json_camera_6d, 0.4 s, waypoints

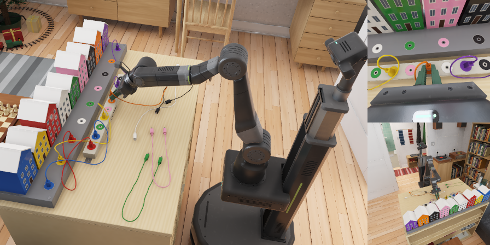R -306 -117 1564, -69 45 56, 14 -69 71, 12. Base. Camera 1962, 7 -71 -70
{"arm": {"position": [-0.306, -0.117, 1.564], "rotation": [-0.707, -0.573, -0.414, 0.139, -0.686, 0.714], "gripper": 0.012}, "base": [0.000, 0.000, 0.000]}

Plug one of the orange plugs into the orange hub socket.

{"arm": {"position": [-0.306, -0.104, 1.576], "rotation": [-0.707, -0.573, -0.414, 0.139, -0.686, 0.714], "gripper": 0.000}, "base": [0.000, 0.000, 0.000]}
